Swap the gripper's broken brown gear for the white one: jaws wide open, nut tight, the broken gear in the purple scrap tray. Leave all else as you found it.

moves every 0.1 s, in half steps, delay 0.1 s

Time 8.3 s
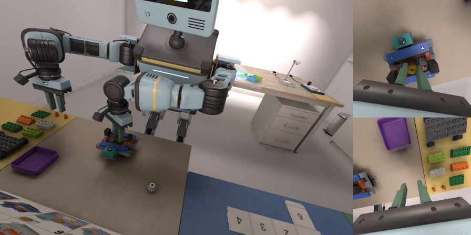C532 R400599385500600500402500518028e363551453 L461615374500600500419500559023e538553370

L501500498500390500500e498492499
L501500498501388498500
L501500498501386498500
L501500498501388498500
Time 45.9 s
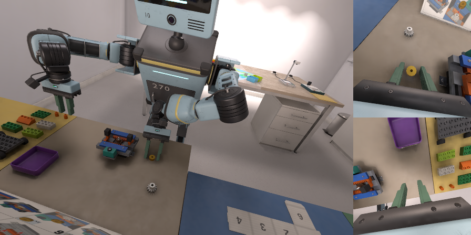C532 R409600383500600500402500518028e365551447 L496629365493567426400500509040e554555365

L501498498527500497500
L502496497538500497500
L501496496546500497500
L499498494554500496500
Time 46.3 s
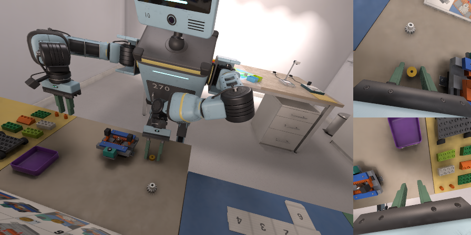C532 R409600383500600500402500518028e365551447 L496629365495576435400501508040e560553365

L498498496558500497500
L498500496556500497500
L499502497551500496500
L499502497543500498500
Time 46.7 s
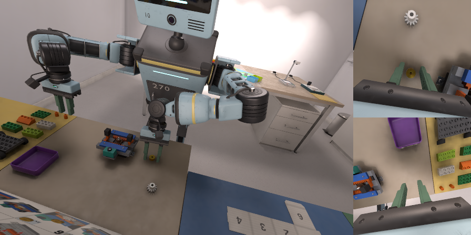C532 R409600383500600500402500518028e365551447 L496628364498597475400500508040e569552364

L499504497533500498500
L500504500518500498500
hold
hold
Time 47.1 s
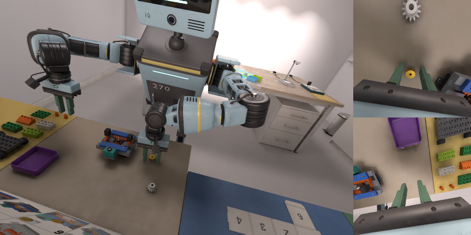C532 R409600383500600500402500518028e365551447 L496629363500600500400500508040e571556364

L500504510500502500496
L502506518
L504506519
L503506517500502500500
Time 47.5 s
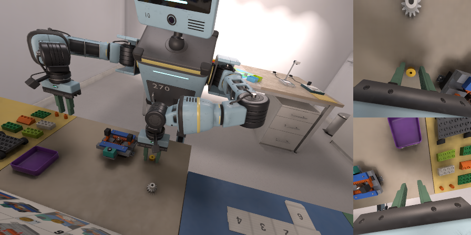C532 R409600383500600500402500518028e365551447 L496629365500600500400500509036e571556364

L502504511
hold
hold
L500500500500500500464
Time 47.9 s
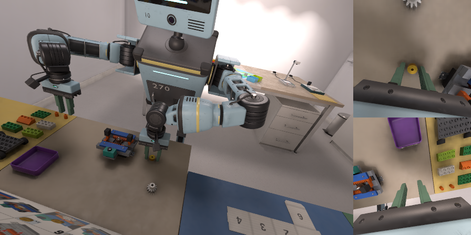C532 R409600383500600500402500518028e365551447 L496630368500600500400500510036e571557364

hold
hold
hold
hold
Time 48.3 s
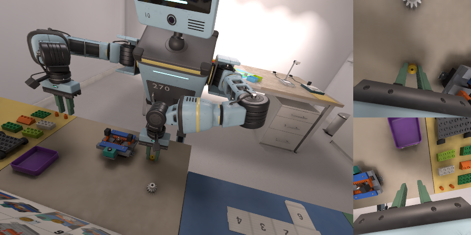C532 R409600383500600500402500518028e365551447 L496630368500600500400500510023e571557364

hold
R519500496 L500482500
R542500492 L500462500500496500500
R564502488 L506440499500476500500e509460501
R580502487 L516428499500452500500
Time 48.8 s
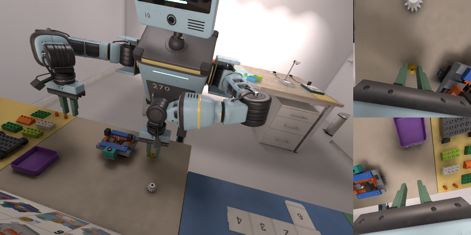C532 R415600382500600500402500518028e366550444 L496625368500600500400500506023e572555364

R586500484e529490433 L538432495500426500500
R589500484e537486429 L561444493501402498500e565464511
R589502484e542490429 L578460493503392499500e578468517
R591500485e546492430 L586470491500392500500e588474524
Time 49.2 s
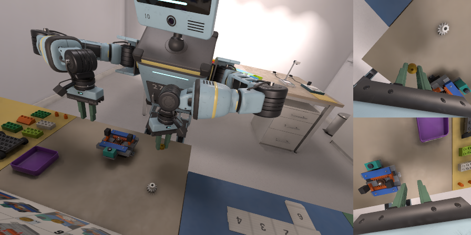C532 R433600379499600500402499518028e372549430 L506611366500600500415500448023e581546365

R588502485e552492432 L589480494501392498500e588486524
R589502484 L589478491501390498500e585488532
R581512485 L589480491501392498500e581488537
R570524487 L589480491501392498500e584486544
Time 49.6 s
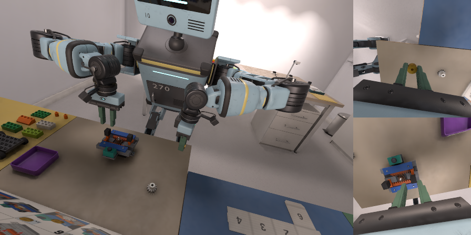C532 R453601375499600500402499518028e383547414 L525606365500600500480500402023e600542371

R545530492 L589478491501392498500e579490547
R518532498 L588478493501392498500e574492551
R503522499 L585478493501392498500
R500508500 L581480492501390498500
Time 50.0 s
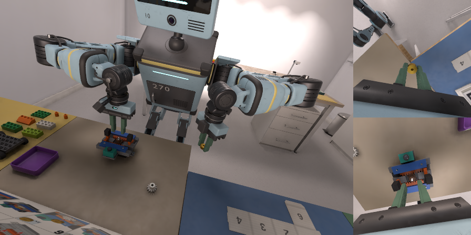C532 R461607374499600500402500518028e391549407 L545602363500600500557500418023e617539381

L563484493501390498500
L545490495499398497500e528496529
L521494498499438497500
L507498500500478500500
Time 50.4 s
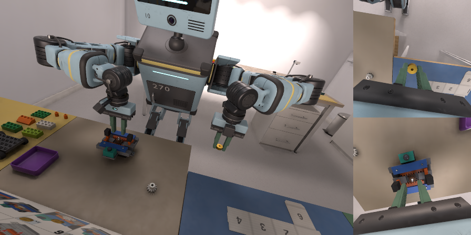C532 R461607374500600500402500518028e391550407 L557598361500600500598500480023e628540391

hold
L500500500500500500500
hold
R500502500
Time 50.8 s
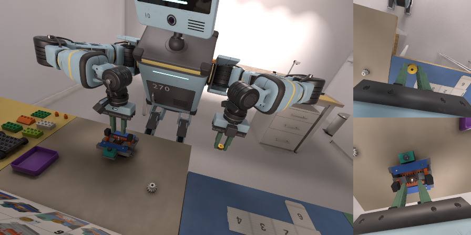C532 R461607374500600500402500518028e391550407 L558598362500600500599500484023e629540392

R500514500500498500500
R500528500
R500538500
R500540500
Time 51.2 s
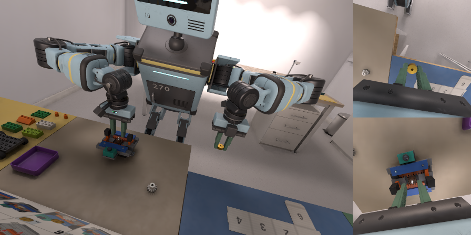C532 R461611374500600500401500517028e391551407 L558598361500600500599500484023e629540391

R500534500
R500524500
R500512500
hold
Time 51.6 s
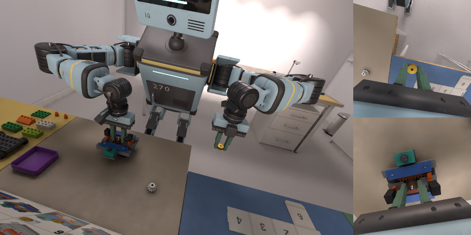C532 R461618374500600500401500517028e391555407 L557598361500600500599500484023e629540391

hold
R500500500500500500494
hold
R500500500500500500494
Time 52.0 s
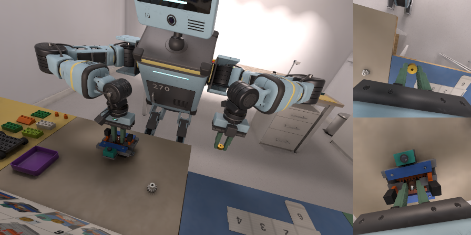C532 R461618374500600500401500517022e391556407 L558598361500600500599500484023e629540391

hold
R500500500500500500494
hold
R500500500500500500494
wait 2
R500484500
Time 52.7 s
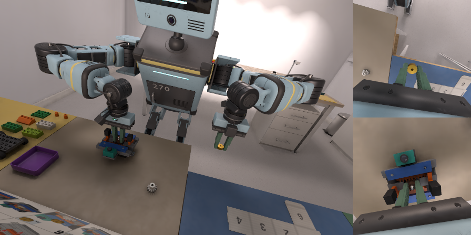C532 R461618374500600500401500517017e391556407 L558598361500600500599500484023e629540391

R500470500
R500460500
R498456499
R491446496e495466507
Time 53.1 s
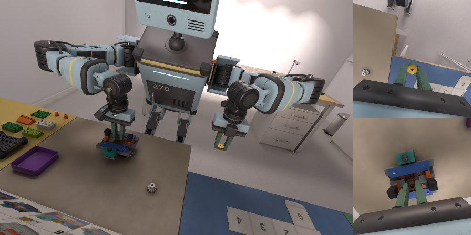C532 R461613374500600500401500517017e391553407 L558598361500600500599500484023e629540391

R475440490
R447456478
R422484465
R406504460
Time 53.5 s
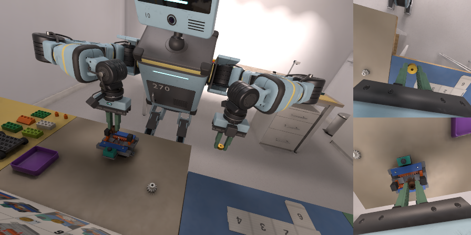C532 R455602371500600500401500517017e388547410 L558598362500600500599500484023e629540392

R405512458
R402512459e469508534
R402512459e474506531
R403512457e480508525
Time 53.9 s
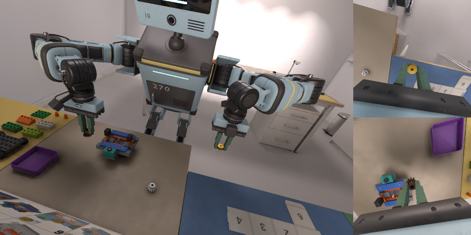C532 R434603363500600500401500517017e380550418 L557598361500600500599500484023e629540391

R403512457e486504520
R403516457
R406518460
R417534465
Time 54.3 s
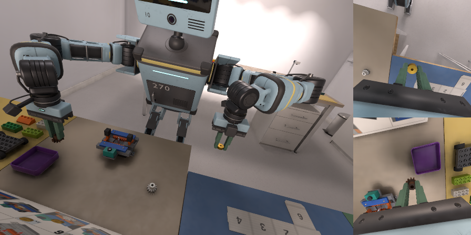C532 R416605355500600500401500517017e377551422 L557598361500600500599500484023e629539391

R436546473
R463550484
R484542491
R497526498
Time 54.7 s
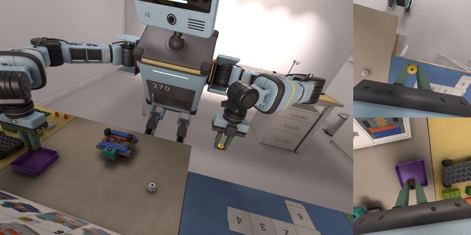C532 R399615348500600500401500517017e377556422 L557598361500600500599500484023e629539391

hold
hold
hold
R500512500
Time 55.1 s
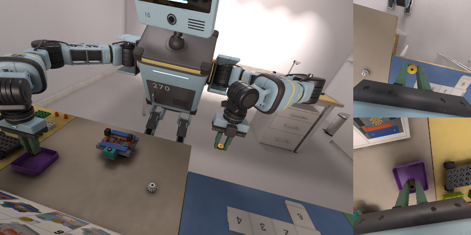C532 R399618347500600500401500517017e377557422 L558598361500600500599500484023e629539391

R500528500
R500536500e501508498
R500536500
R500528500
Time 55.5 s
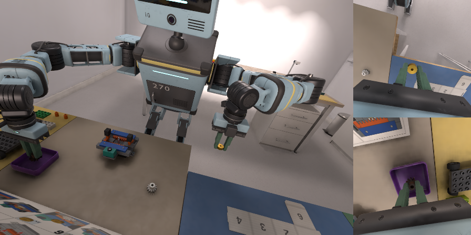C532 R399624348500600500401500517017e377559422 L557599361500600500599500484023e629539391

R500520500500500500515
hold
hold
hold
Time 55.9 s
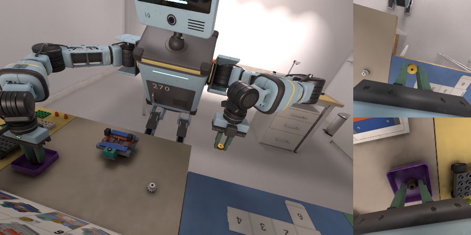C532 R399628348500600500401500517032e377560421 L557598361500600500599500484023e629540391

R500500500
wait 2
R500480500
R503456499
R511438498
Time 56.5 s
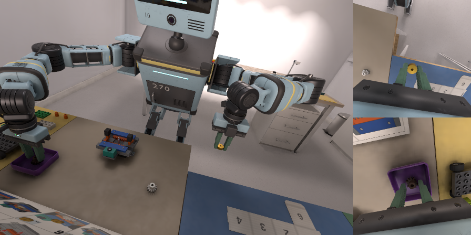C532 R399625347500600500401500517032e377560421 L557598361500600500599500484023e629540391

R526436498
R556458493e517478475
R587486487500500500504e529490462
R602500486e536496455
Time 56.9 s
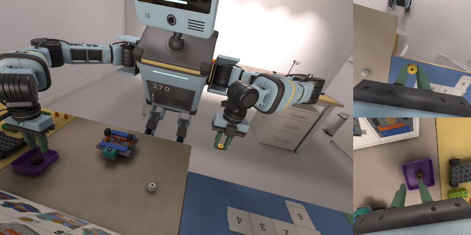C532 R407614346500600500401500517032e378555420 L557598362500600500599500484023e629540391

R604500487e541498455
R601500487e543502455
R601500487e549500454
R601504487e555500453
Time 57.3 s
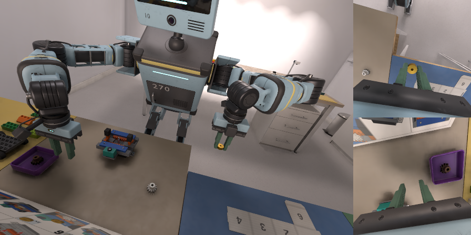C532 R427614343500600499401500517036e387555410 L557598361500600500599500484023e629540391

R601498484e558498455
R601502487e562502456
R602500486501500498500e568500457
R600500486
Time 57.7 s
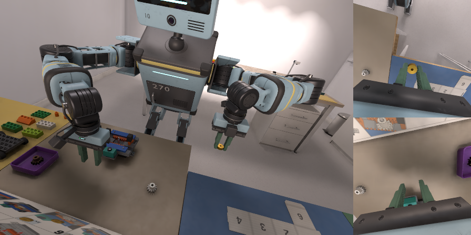C532 R449614341500600500401500517036e400555400 L557598361500600500599500484023e629540391

R601500487
R604500487
R602500486
R601500487e589498474
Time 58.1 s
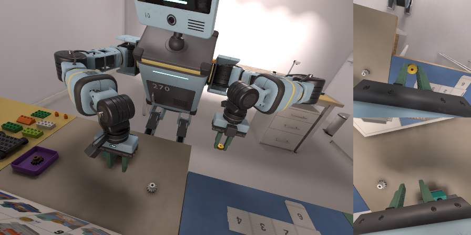C532 R474614337500600500402500517036e416555392 L557598361500600500599500484023e629540391

R600500486e591496480
R597500487e592500486
R587506490e590506489
R556520493
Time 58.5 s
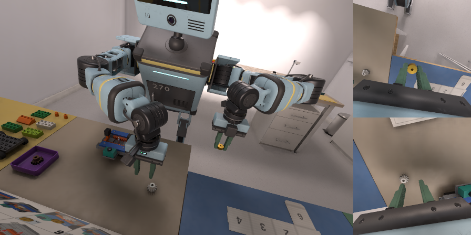C532 R496614334500600501402500517036e436555387 L558598361500600500599500484023e629540391

R525528495
R507520497
hold
hold
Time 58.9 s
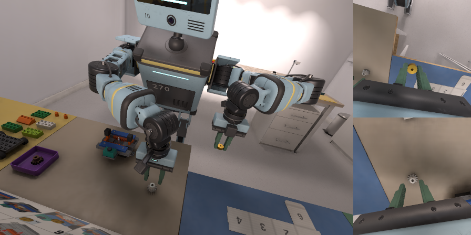C532 R501619334500600500402500517036e445558387 L557598361500600500599500484023e629540391

hold
R499514502500490500494
R498528503500482500500
R498538503500478500500
R499536502500478500500
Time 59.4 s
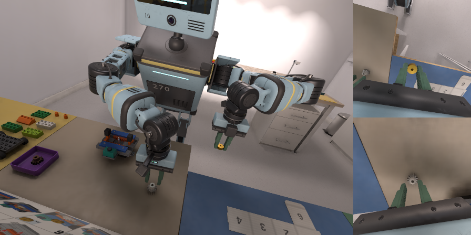C532 R501622334500600500401500511030e445560387 L558598361500600500599500484023e629540391

R501532503500484500500
R500522500500492500500
R500512500
hold
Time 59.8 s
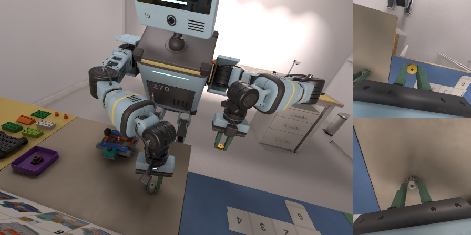C532 R501628334500600500400500499030e445564387 L558598361500600500599500484023e629540391

hold
R500500500500500500494
hold
R500500500500500500494
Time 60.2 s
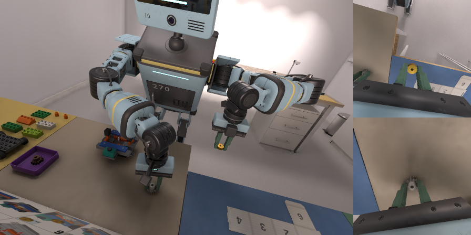C532 R501629334500600500400500499024e445564387 L558598361500600500599500484023e629540391

hold
R500500500500500500494
hold
hold
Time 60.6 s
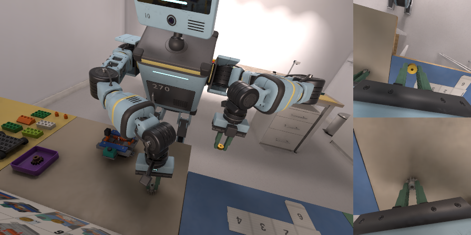C532 R501629334500600500400500499017e445564387 L558598361500600500599500484023e629540391

hold
R500478500500500500494
R500456500
R499434502500502500500e495458497
R497424505500506500500
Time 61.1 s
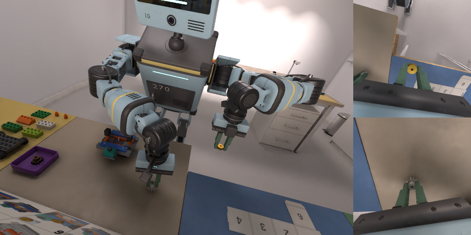C532 R501624334500600500400500498016e444562387 L558598361500600500599500484023e629540391

R483422517500508500500
R464430534500508500500
R448448551500508500500
R436470565502510501500e405476517
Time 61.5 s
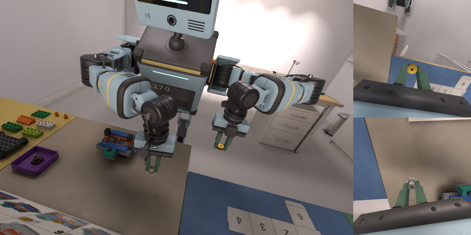C532 R497608338500600500400500504016e437553387 L558598361500600500599500484023e629540392

R429484570502510501500
R427488571503510499500
R427490571503510499500
R427490574502510501500
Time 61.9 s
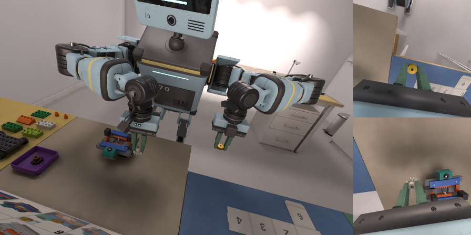C532 R483603352500600499401500511016e416549392 L558598362500600500599500484023e629540392

R427490574502510501500e415492546
R429492570502508501500e419488551
R440512558503506499500
R454532546
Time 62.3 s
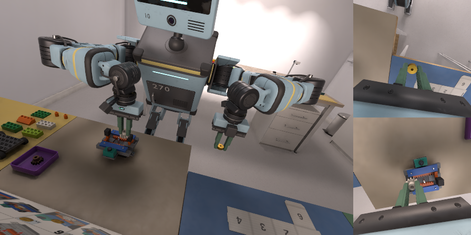C532 R467601368500600499402500518016e398547402 L558598362500600500599500484023e629540392

R475542526
R492536509
R499524502
hold
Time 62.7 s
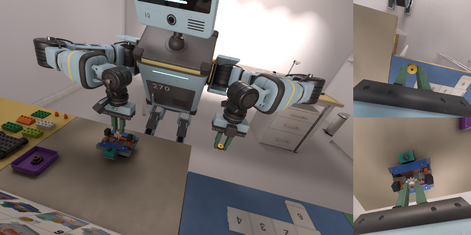C532 R461608374500600501402500519016e391551407 L557598361500600500599500484023e629540392

hold
hold
R500506500500504500500
R500512500500506500500
R499516502500506500500
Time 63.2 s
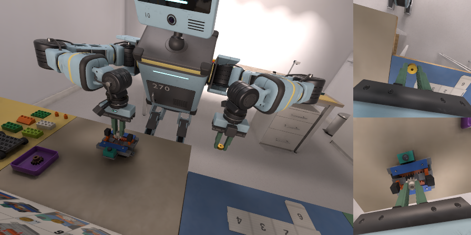C532 R461609374500600501402500520016e391552407 L558598361500600500599500484023e629540391

R499514502
R500514500498502499500
R501512498
R500508500
